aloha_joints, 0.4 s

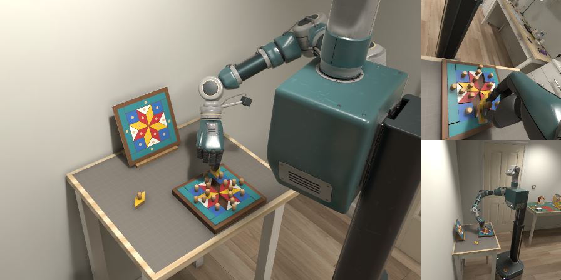R joints 74 51 -106 99 117 -61 -97, 391 -135 85, 0 1 -100, -63 78 1, 3, tips 15 32 124, 16 56 126, 6 45 64, -10 42 57, -22 41 52. Torso joints 818. Camera -163 673 923, 46 -65 -61, -80 -60 3
[1.290, 0.896, -1.857, 1.719, 2.034, -1.062, -1.691, 0.03, 0.015, 0.032, 0.124, 0.016, 0.056, 0.126, 0.006, 0.045, 0.064, -0.010, 0.042, 0.057, -0.022, 0.041, 0.052, 0.818]

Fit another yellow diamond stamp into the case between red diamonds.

[1.274, 0.872, -1.863, 1.742, 2.009, -1.062, -1.700, 0.00, 0.016, 0.041, 0.122, 0.017, 0.048, 0.123, 0.006, 0.045, 0.064, -0.010, 0.042, 0.057, -0.021, 0.041, 0.053, 0.818]
